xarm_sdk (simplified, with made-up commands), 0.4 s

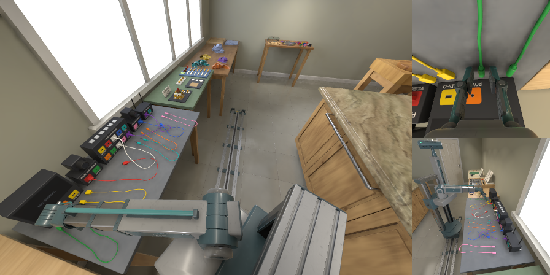R 659 414 20, 47 16 -87, -32 95 0, 28. Base. Camera 7 109 805, 45 -52 -73, -76 -65 0
arm.set_servo_cartesian([659.2, 414.1, 19.7, -179.9, 29.9, -161.6])
arm.set_gripper_position(249)
base.move(0.0, 0.0, 0.0)

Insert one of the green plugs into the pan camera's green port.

arm.set_servo_cartesian([659.3, 414.1, 20.0, -179.9, 29.9, -161.1])
arm.set_gripper_position(0)
